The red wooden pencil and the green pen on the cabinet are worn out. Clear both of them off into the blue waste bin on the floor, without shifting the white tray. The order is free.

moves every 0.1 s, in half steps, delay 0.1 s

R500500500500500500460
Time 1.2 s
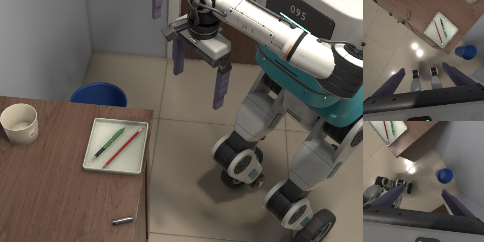C550 R482736556500600500436500577128e510680625 L519726466500600500436500577128e583673430

R498512496494500501460 L507500492
R493528490486500503460e496562518 L518500479
R491536487483498502500e497566515 L522500473
R492534484486498503460e505540513 L519500476
R493536481488498502460e514508513 L514500484
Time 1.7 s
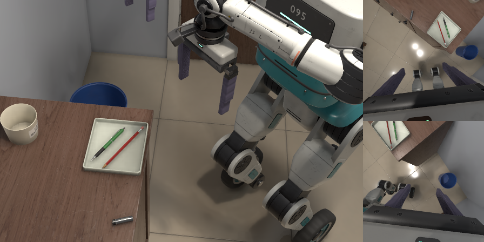C550 R480742554499599490435507576077e509691628 L522726461500600500436500577128e586673426

R492542480486498503460e520488512
R485554467482498505500
R479566450479496504500
R477568433479496504500
R476560423482496505500
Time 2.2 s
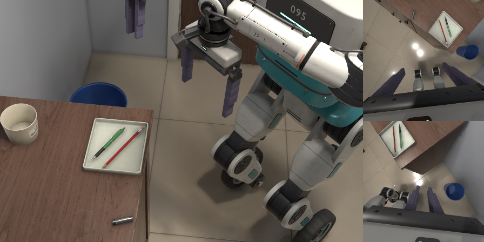C550 R476756544497597474433517572027e511693630 L524726460500600500436500577128e588674424

R478546414487496505500
R479530412493496504500
R478518410497496504500e445616411
R478510406501494502500e446590393
R481506402505494502500e449566380
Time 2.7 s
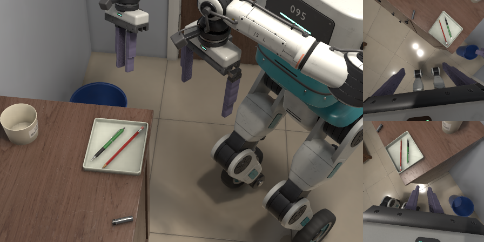C550 R471766520496594466429521567027e498721614 L523726460500600500436500577128e588673424

R482504401510494502500
R483504403513494502500
R483504403516492501500
R482506405518492500500e474472376
R482508410519492501500e480452384
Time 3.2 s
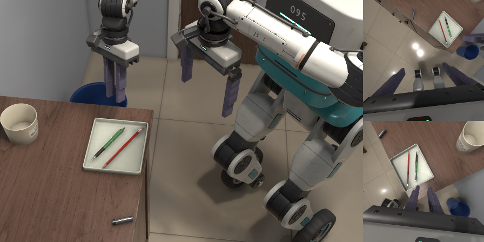C550 R466767492498597478424513564027e487731578 L523726460500600500436500577128e588674425

R484510421518492500500e491452392
R485514429517494498500e504460394
R488520438515494499500
R491530448515494499500
R492534463511496499500
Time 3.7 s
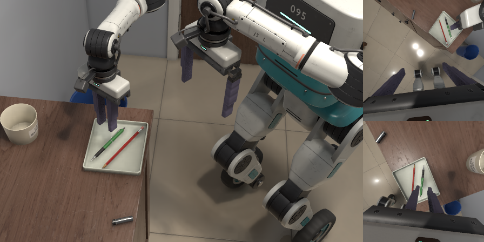C550 R463771472500600496420502560027e486720547 L524726460500600500436500577128e588673424

R494534480504498500500
R496526493
hold
hold
R500500500
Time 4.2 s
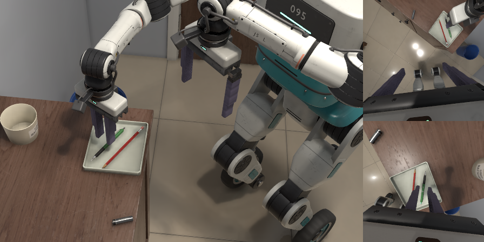C550 R462777468500600500419500559027e490719537 L524726460500600500436500577128e588673424

R500500500500500500500
R500508500
R501520502
R502530504500498500500
R502534504
R501530502500498500500
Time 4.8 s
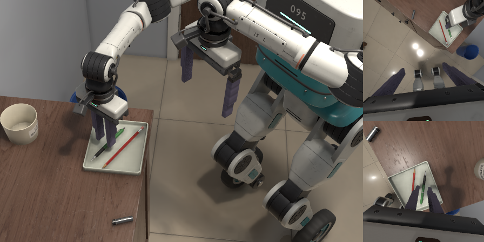C550 R462781469500600500419500558027e490721538 L524726460500600500436500577128e588673424

R500522500
R500514500
hold
R500500500
hold
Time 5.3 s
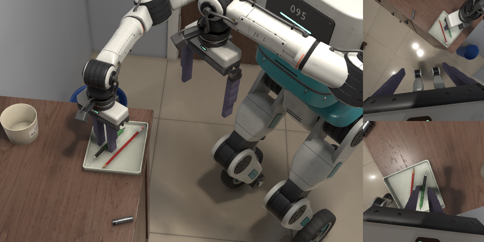C550 R462786469500600500418500558027e490723538 L524726460500600500436500577128e588673424

R500500500500500500473
hold
hold
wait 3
R500498500
R501482502
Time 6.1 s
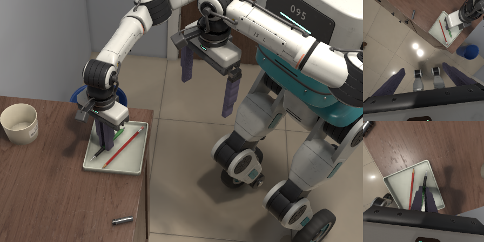C550 R462786469500600500418500558008e490723538 L524726460500600500436500577128e588673424

R500456504500502500500
R494442528499508503500
R486442564498516505500
R482458591499520507500e470488599
R484480603499522507500e477494607
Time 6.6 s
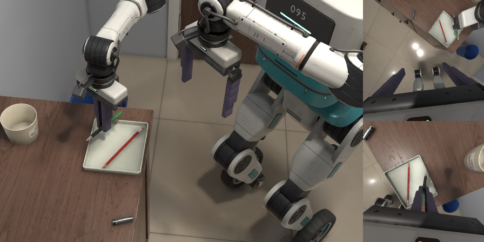C550 R460774478496600499423498564008e486720547 L523726460500600500436500577128e588673424

R484500608498524505500
R482514609498524505500
R481524607499522507500
R481532602499522507500
R482542600498522505500
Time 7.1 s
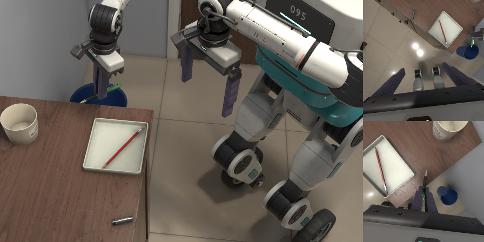C550 R454776508488599498440494579008e483721577 L523726460500600500436500577128e588674424

R483548597499522507500
R485552596499522507500
R484556594497524508500
R483558592497524508500
R484560590499522507500
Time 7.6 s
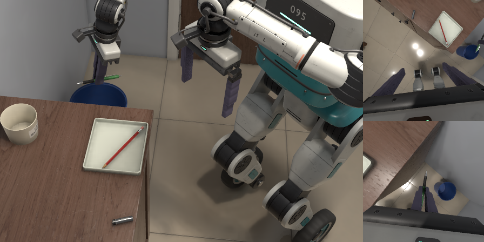C550 R449790534481598499459493591008e490721602 L524726460500600500436500577128e588674424

R484562587499522507500
R484564587497522508500
R484566587497522508500
R484568587498522510500
R485570584498522510500
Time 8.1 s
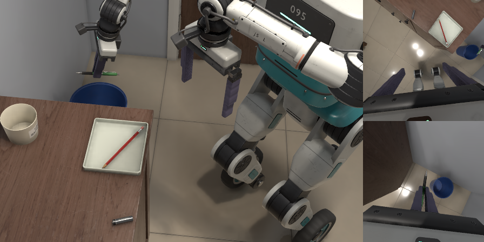C550 R444808559474597502480492598008e498717616 L524726460500600500436500577128e588674424

R485568584497522508500
R487568583497522508500
R487570583497522508500
R487570583499522507500
R484568583500522509500
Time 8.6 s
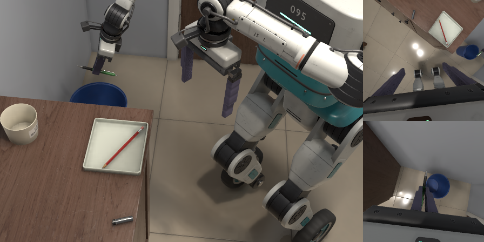C550 R440828582467594506502494600008e502717621 L524726460500600500436500577128e588674424

R485570584498524510500
R485568584498524510500
R487568583497522508500
R487570583497522508500
R486568582500522509500
